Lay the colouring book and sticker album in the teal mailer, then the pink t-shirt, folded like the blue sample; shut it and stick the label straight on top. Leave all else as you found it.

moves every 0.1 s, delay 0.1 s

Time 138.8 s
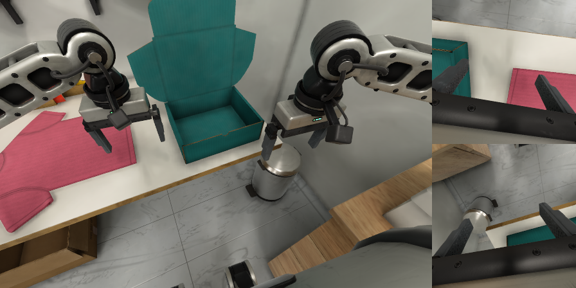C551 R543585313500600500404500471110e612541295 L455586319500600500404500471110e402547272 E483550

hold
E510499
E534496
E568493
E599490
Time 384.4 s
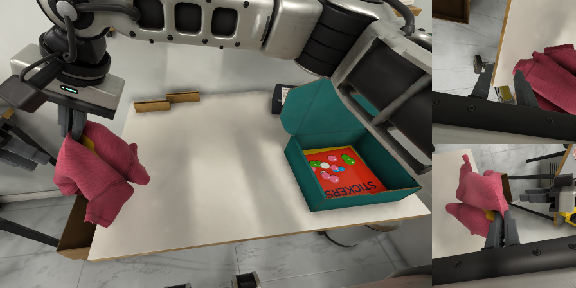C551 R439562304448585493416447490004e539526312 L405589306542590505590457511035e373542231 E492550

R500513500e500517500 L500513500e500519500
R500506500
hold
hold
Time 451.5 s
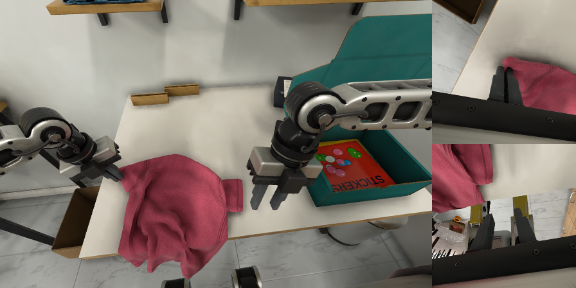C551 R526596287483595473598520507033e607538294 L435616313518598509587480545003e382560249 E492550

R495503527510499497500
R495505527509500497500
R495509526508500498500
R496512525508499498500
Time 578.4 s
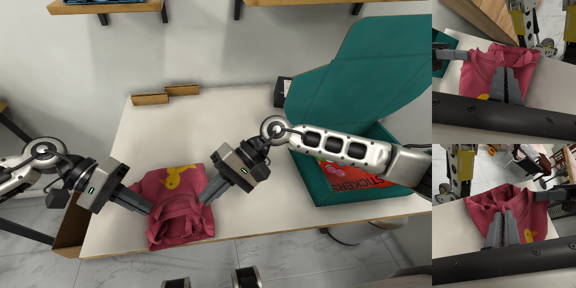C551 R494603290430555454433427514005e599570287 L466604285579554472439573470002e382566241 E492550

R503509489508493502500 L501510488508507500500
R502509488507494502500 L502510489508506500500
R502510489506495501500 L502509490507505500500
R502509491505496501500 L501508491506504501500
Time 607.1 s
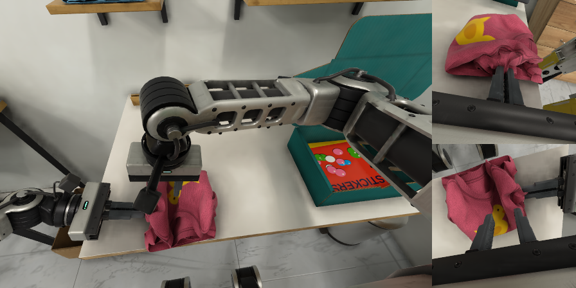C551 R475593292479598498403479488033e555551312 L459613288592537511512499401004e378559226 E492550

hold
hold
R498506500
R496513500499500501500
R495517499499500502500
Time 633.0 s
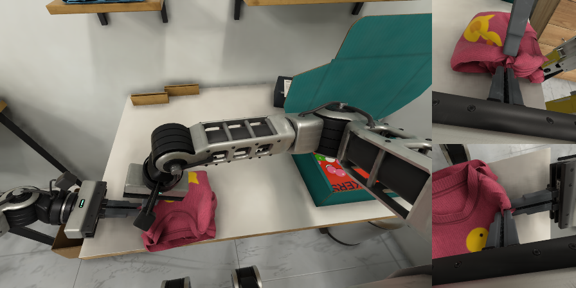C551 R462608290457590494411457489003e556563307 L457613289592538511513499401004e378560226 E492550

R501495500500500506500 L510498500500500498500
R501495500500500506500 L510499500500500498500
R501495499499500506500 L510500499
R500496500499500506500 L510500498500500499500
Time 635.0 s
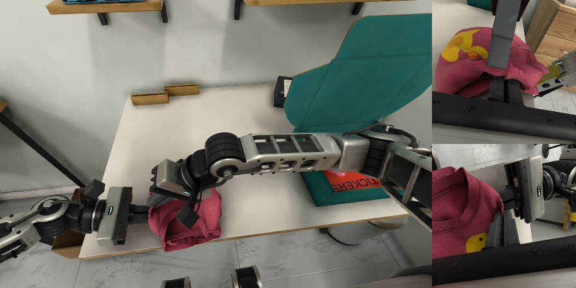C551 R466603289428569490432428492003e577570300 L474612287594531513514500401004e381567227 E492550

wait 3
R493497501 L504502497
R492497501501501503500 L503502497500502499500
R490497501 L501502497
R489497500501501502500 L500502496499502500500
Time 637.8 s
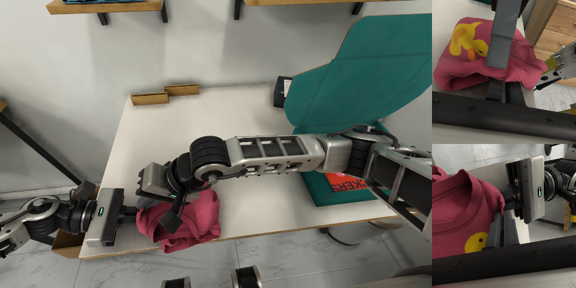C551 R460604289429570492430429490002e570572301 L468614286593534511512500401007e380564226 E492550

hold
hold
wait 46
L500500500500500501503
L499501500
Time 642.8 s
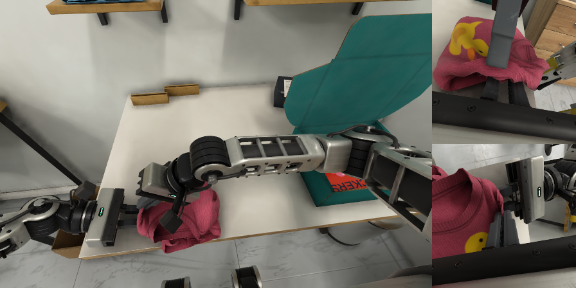C551 R460604289430571492430429490002e570571301 L468614286593534511512500401015e380564226 E492550

L497501499
L495501499e498495500
L494501499
L492501499499500502500
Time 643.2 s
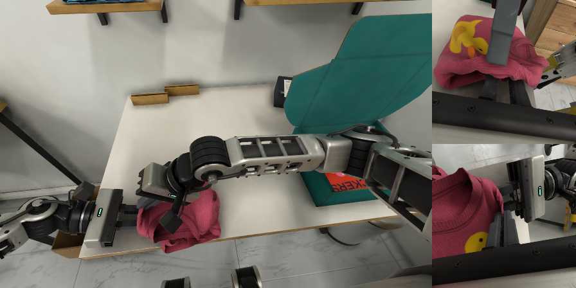C551 R460604289430570492430429490002e570572301 L467614286593535511512500401018e379563226 E492550

L489501499499500505500
L488501498
L487500498
L487500497
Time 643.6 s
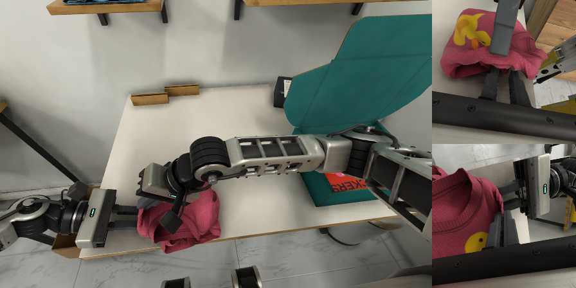C551 R460604289430570492430429490002e570572301 L462615285591539511512499401018e378560225 E492550

L486500495500500500504
L488500494
L489499494
L492499494
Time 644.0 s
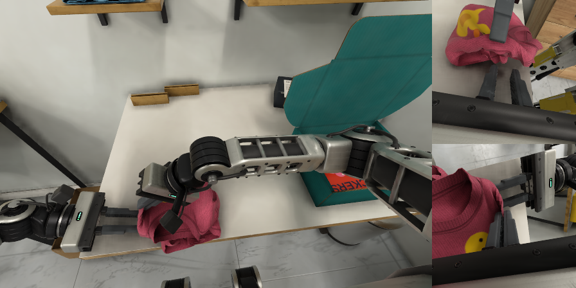C551 R460604289430570492430429490002e570572301 L457615283591539511512499401022e376556223 E492550

L495499495
hold
L500500499500500500503
hold
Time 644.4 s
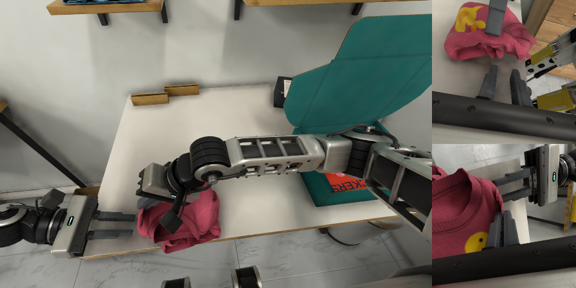C551 R460604289430571492430429490002e570572301 L454614281591539511512500401022e375554221 E492550

hold
hold
hold
R501497500500500501500 L500499498
R502493501499500501500 L501498496500500501500
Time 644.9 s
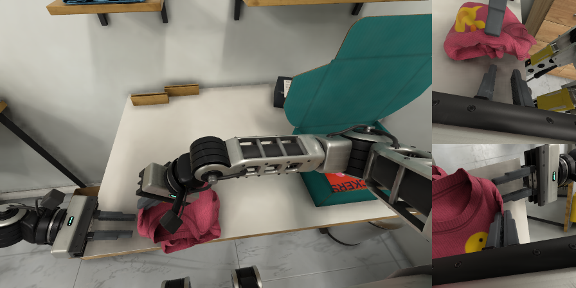C551 R460604289429570492430429490002e570572301 L454614281591539511512500401025e375554221 E492550

R504490501499500502500 L502497494500500501497
R506490502499500503500 L503496493500500501500
R507491502499500503500 L506496494500500501500
R507492502499500504500 L509498496500500501500
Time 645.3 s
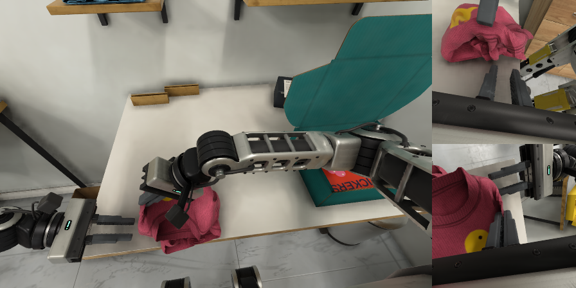C551 R462600290427568491433426492002e573570301 L455613278591541511512500401022e375551220 E492550

R506494502500500504500 L510498498500500501500
R505496502500500504500 L511498499500500501497
R503498501499500504500 L511499500
R501499500499500503500 L511500501500500501500
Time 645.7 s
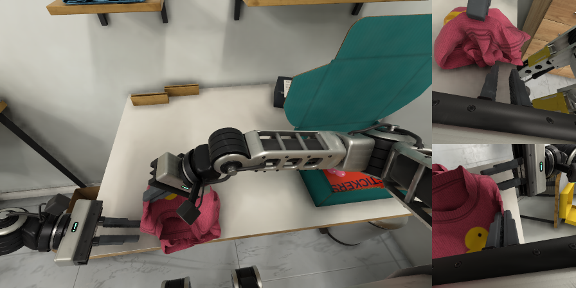C551 R465598290423563491437423492002e578570300 L460612277590542511512500401019e375552220 E492550

L511499501
L511499501500500502497
L511500501
L511500501499500502500
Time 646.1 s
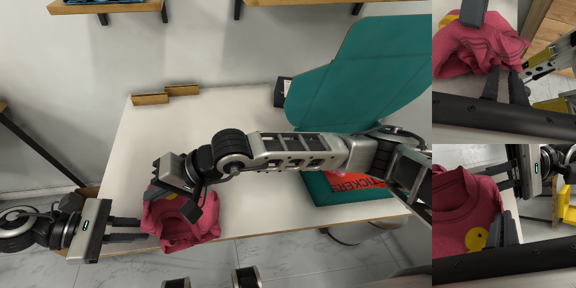C551 R465598290422562490439421493002e579570299 L466612278589544511512500401016e376555222 E492550

L511500501
L511500501500500502500
L511501501500500502500
L511501502500500502500
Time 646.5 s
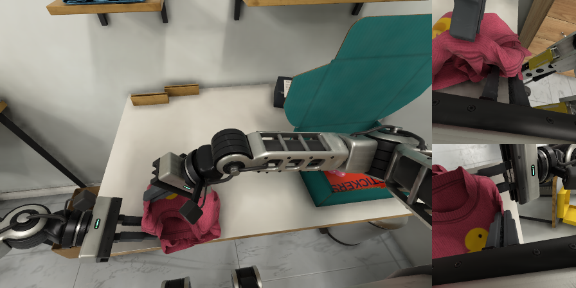C551 R465598290422562490439421493002e579570299 L470612278588546510512500401016e376557224 E492550

L508503502500500502500
L505505501
L503505500500500501500
L501505499
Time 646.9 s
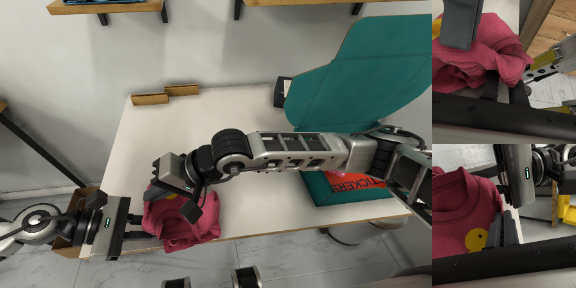C551 R465598290422562490439421493002e579570299 L473614279587548510512500401016e377559226 E492550

L500503500
hold
hold
hold
L501498500500499500500
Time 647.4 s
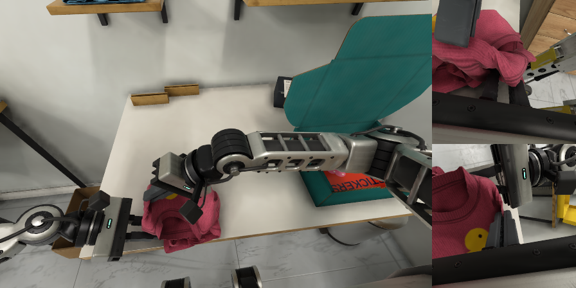C551 R465598290422562490439421493002e579570299 L473615279587549510512500401016e378560227 E492550

L502496500
L504498500
L505501501
L504504501
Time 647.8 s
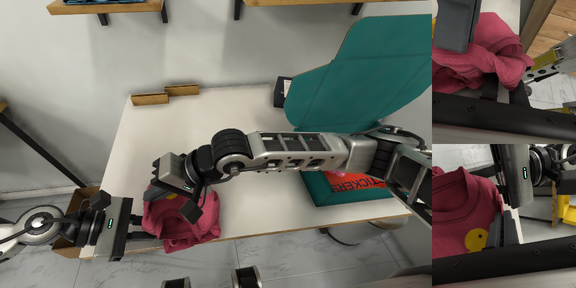C551 R465598290422562490439421493002e579570299 L474614279587549511513500401016e378560227 E492550

L503507500
hold
L500502500
hold
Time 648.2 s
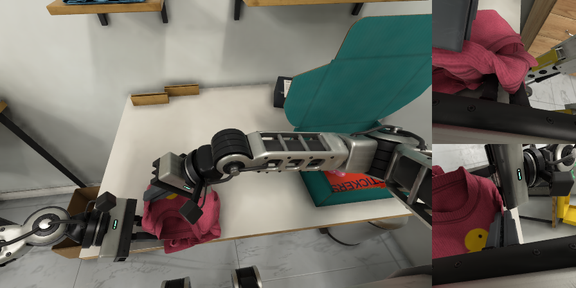C551 R465598290422562490439421493002e579570299 L476616279587549511513500401016e379562228 E492550

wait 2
L500501500
hold
L500501500
hold
L500502500
hold
L500501500
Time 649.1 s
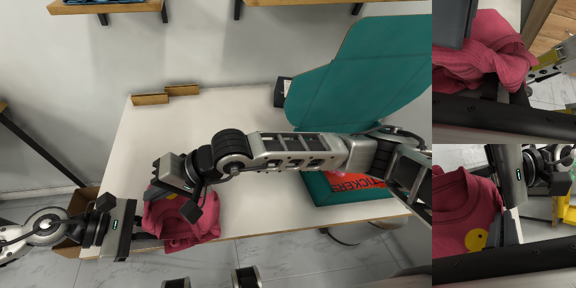C551 R465598290422562490439421493002e579570299 L475616279587548511513500401016e379562228 E492550

hold
L498501500
L497502500
L495502500
L494501500
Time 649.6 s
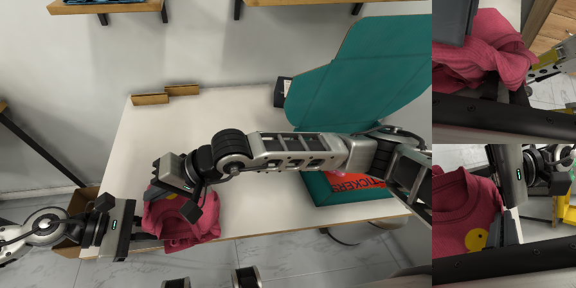C551 R465598290422562490439421493002e579570299 L475616279587548511512500401016e379562227 E492550

L493501500
L492501500
L492501500
L493502500
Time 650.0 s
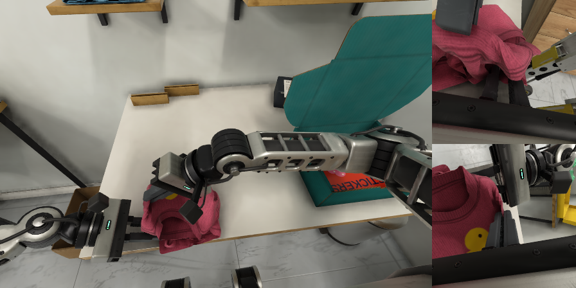C551 R465598290422562490439421493002e579570299 L472617279587549511513500401016e378561226 E492550

L493503500
L492503500
L491503500
L491503500
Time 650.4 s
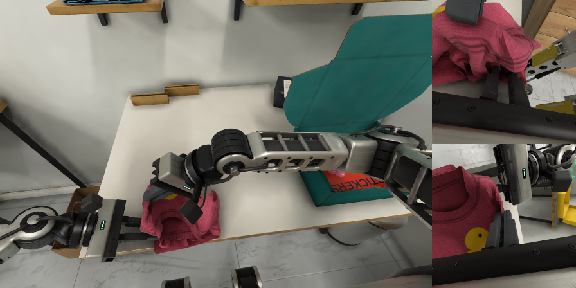C551 R465598290422562490439421493002e579570299 L469617279587548511513500401016e377559225 E492550

L492503500
L493502500
L494502500
L495502500
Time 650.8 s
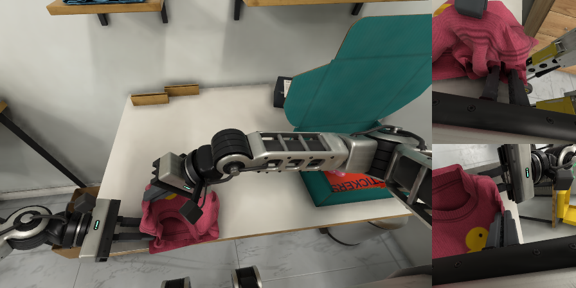C551 R465598290422562490439421493002e579570299 L466617279587548511513500401016e377557224 E492550

hold
L498502500
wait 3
L498499500
L496496499
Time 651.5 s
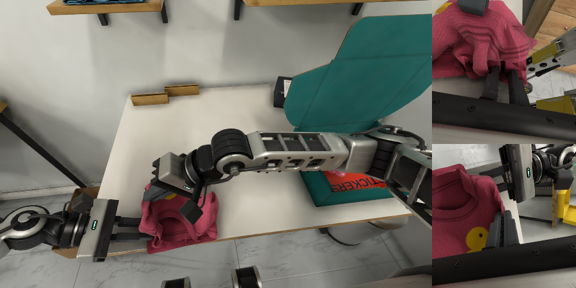C551 R465598290422562490439421493002e579570299 L465617279587548511513500401016e376557223 E492550

L493493499
L489493499
L487495500500500499500
L486498501500500498503
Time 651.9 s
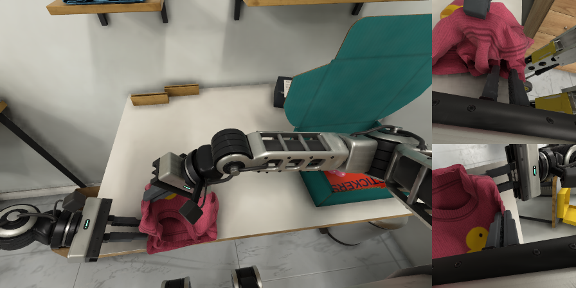C551 R465598290422562490439421493002e579570299 L462614278587549511513500401016e375553222 E492550

L485499501501500497500
L485499502501500497504
L486500505500500498500
L488501508500500498504
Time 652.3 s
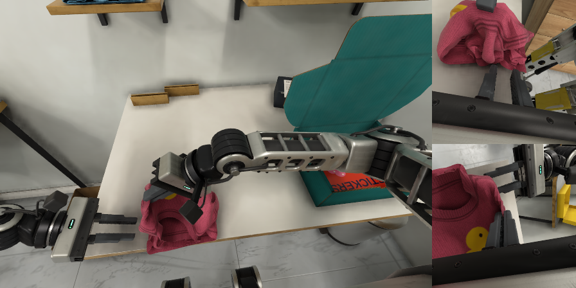C551 R465598290422562490439421493002e579570299 L455613279588545512513500401023e374550220 E492550

L491501511
L494501512500500500503
L497502511
L499502508
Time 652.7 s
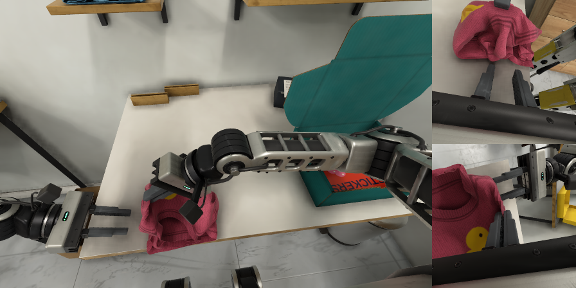C551 R465598290422562490439421493002e579570299 L451614284589544511513500401030e375553222 E492550

L500501504
L500500501
hold
hold
L505499501500500499500
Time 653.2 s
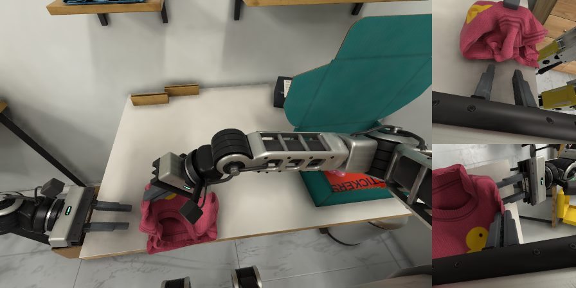C551 R465598290422562490439421493002e579570299 L451614286589544511513500401030e375554223 E492550

L510499502500500498500
L514499503500500498500
L515499503501500498503
L516499503
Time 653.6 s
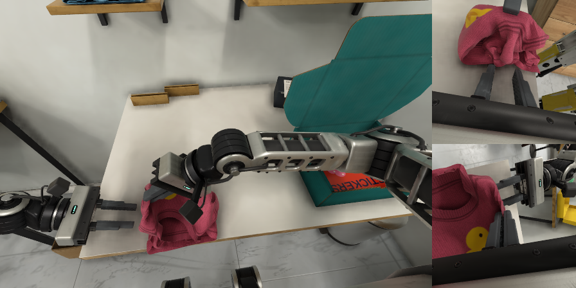C551 R465598290422562490439421493002e579570299 L454614286590542511513500401030e376556224 E492550

L515500503
L514501502
L511501501500500500503
L506500501
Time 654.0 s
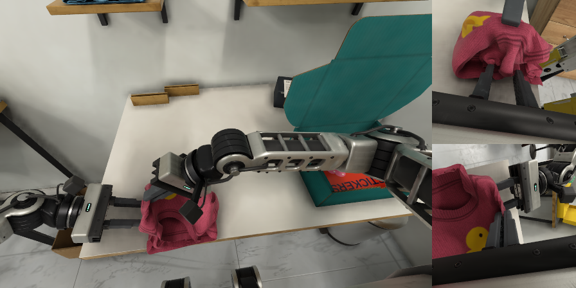C551 R465598290422562490439421493002e579570299 L462614288590541512513500401033e378561226 E492550

hold
hold
L500500500500500500489
hold
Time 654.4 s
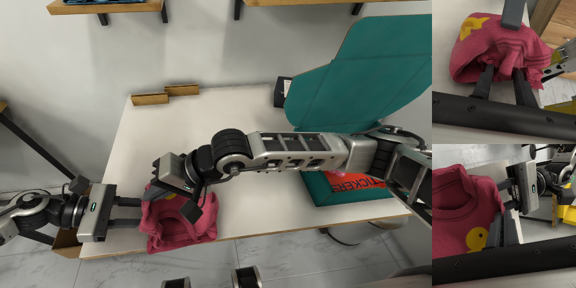C551 R465598290422562490439421493002e579570299 L463614288591541512513500401033e378561226 E492550

hold
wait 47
L500500500500500500490
hold
L500500500500500500497
